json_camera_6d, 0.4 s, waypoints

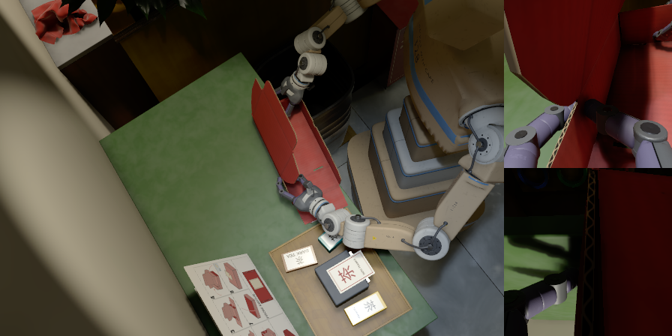R 77 -184 1840, -45 54 71, 44 83 -35, 3, tips 0 -14 143, 0 6 140. L 98 33 1726, -61 -52 60, 77 -58 28, 0, tips 0 3 145, 0 -10 146. Base. Camera 2549, -14 -33 -93
{"right": {"position": [0.077, -0.184, 1.840], "rotation": [0.779, -0.157, 0.607, 0.440, 0.826, -0.352], "gripper": 0.003, "thumb": [0.000, -0.014, 0.143], "index": [0.000, 0.006, 0.140]}, "left": {"position": [0.098, 0.033, 1.726], "rotation": [-0.201, -0.633, -0.748, 0.765, -0.578, 0.284], "gripper": 0.000, "thumb": [0.000, 0.003, 0.145], "index": [0.000, -0.010, 0.146]}, "base": [0.000, 0.000, 0.000]}

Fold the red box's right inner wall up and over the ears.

{"right": {"position": [0.074, -0.186, 1.842], "rotation": [0.779, -0.155, 0.608, 0.442, 0.823, -0.356], "gripper": 0.000, "thumb": [0.000, 0.012, 0.127], "index": [0.000, -0.018, 0.127]}, "left": {"position": [0.100, 0.031, 1.731], "rotation": [-0.208, -0.633, -0.746, 0.768, -0.577, 0.277], "gripper": 0.000, "thumb": [0.000, -0.012, 0.137], "index": [0.000, 0.022, 0.126]}, "base": [0.000, 0.000, 0.000]}
